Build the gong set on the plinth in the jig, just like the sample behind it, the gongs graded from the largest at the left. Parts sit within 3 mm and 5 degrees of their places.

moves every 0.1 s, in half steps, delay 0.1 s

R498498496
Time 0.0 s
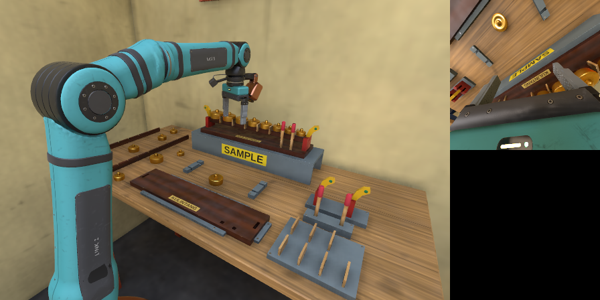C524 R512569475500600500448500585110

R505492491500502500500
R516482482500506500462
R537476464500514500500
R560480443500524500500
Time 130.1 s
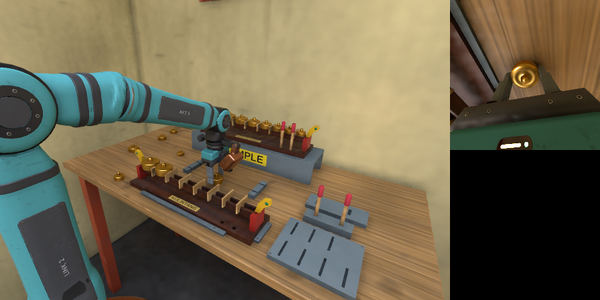C524 R495617445500600499556500583053

R480406485
R464394472
R442394457
R424408446
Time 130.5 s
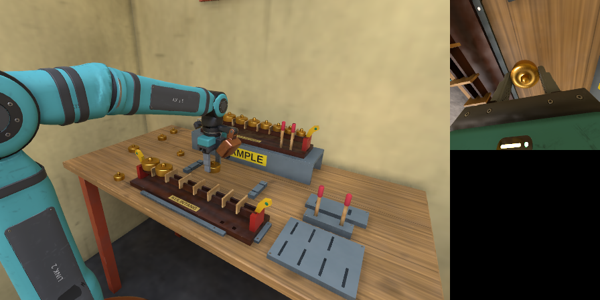C524 R490601442501600500556500583053

R409428435
R397452427
R397476427
R405500432
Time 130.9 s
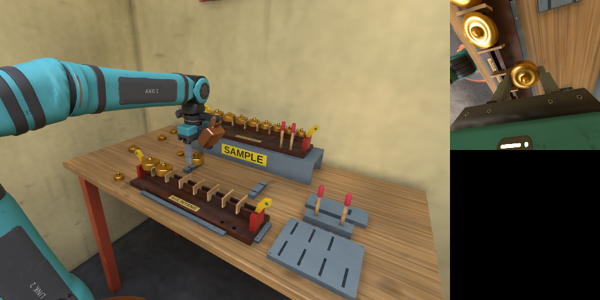C524 R477592432501600500556500583053

R427520447
R453534466
R475532482
hold
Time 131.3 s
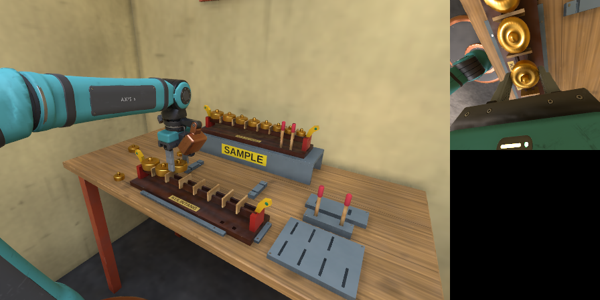C524 R465596424500600500556500583053

hold
hold
hold
R499502498
R497506499
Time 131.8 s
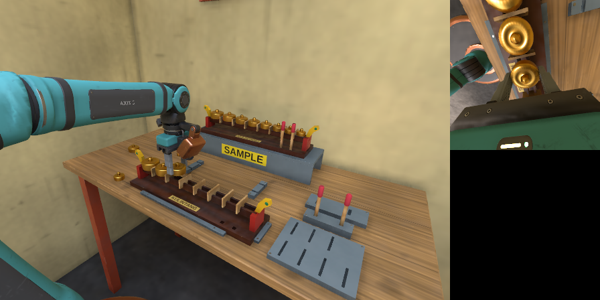C524 R465597424500600499556500583053

R497512499
R498514501
R499516498
R499518498
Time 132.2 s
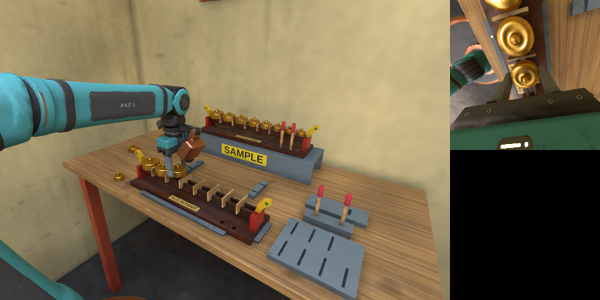C524 R465600424500600499556500583053

R499518498
R497518499
hold
hold
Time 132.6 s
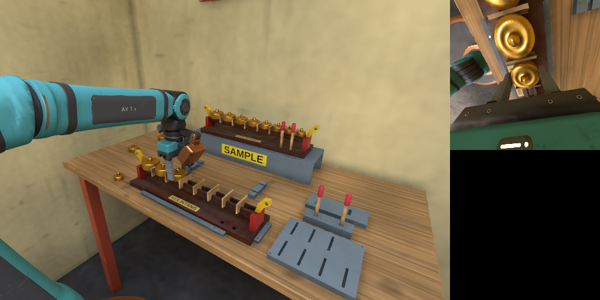C524 R465603424500600499556500583053

R499500498
hold
hold
R499500498500500500512
hold
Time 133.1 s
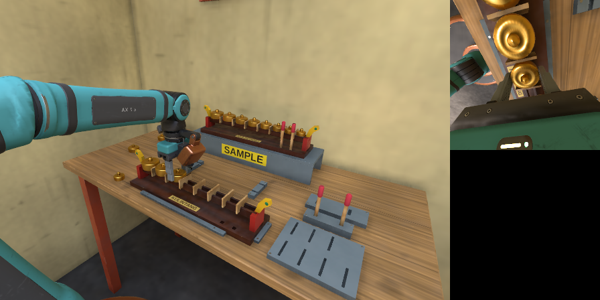C524 R465603424500600500556500583059

hold
hold
R497490499
R497474499
R494454507
